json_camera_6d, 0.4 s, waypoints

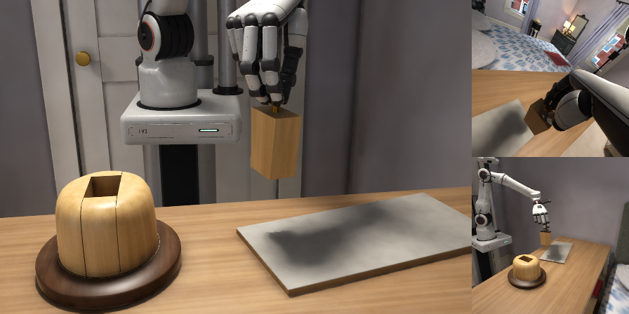R 67 -105 840, 2 99 16, -61 14 -78, 12, tips 21 50 175, 34 85 178, 8 83 176, -15 61 79, -31 60 72. Camera 449, -1 -94 -34
{"arm": {"position": [0.067, -0.105, 0.840], "rotation": [0.793, 0.083, -0.604, -0.609, 0.138, -0.781], "gripper": 0.012, "thumb": [0.021, 0.050, 0.175], "index": [0.034, 0.085, 0.178], "middle": [0.008, 0.083, 0.176], "ring": [-0.015, 0.061, 0.079], "little": [-0.031, 0.060, 0.072]}}

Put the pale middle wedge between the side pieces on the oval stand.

{"arm": {"position": [-0.075, -0.111, 0.793], "rotation": [0.687, 0.137, -0.713, -0.724, 0.062, -0.687], "gripper": 0.000, "thumb": [0.024, 0.075, 0.166], "index": [0.031, 0.071, 0.173], "middle": [0.008, 0.074, 0.172], "ring": [-0.015, 0.062, 0.079], "little": [-0.030, 0.059, 0.072]}}
